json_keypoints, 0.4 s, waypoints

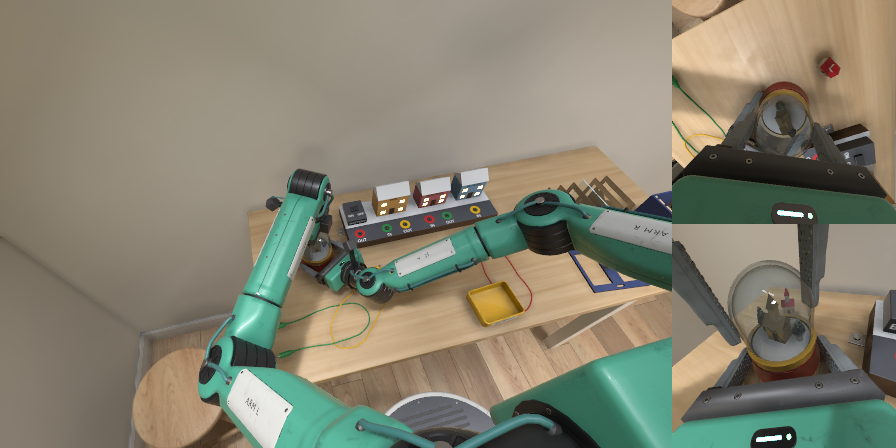R 613 257 22, 77 51 -38, 55 -84 0, 96. L 618 261 84, 1 0 -100, 85 -53 0, 80. Base. Camera 135 318 817, 58 -14 -81, -25 -97 -1
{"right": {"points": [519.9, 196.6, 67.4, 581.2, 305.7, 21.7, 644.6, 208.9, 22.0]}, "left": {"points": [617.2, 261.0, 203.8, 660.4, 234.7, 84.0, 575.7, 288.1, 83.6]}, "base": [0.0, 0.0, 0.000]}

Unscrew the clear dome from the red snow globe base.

{"right": {"points": [521.5, 195.6, 67.4, 586.0, 300.2, 21.5, 643.4, 211.1, 21.4]}, "left": {"points": [617.1, 261.4, 202.6, 660.2, 277.6, 82.6, 574.1, 245.2, 82.6]}, "base": [-0.1, -0.4, 0.000]}
